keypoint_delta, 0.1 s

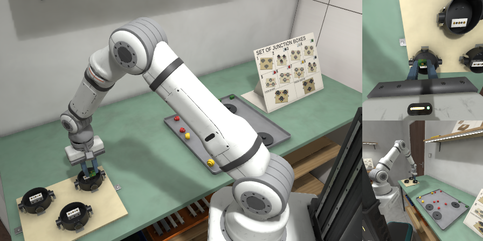R -306 746 699, 1 100 0, -83 1 -56, 21. Base. Camera 824, 0 60 80, 100 0 0

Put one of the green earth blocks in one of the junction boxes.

R493510498480501488514501513 B500500500
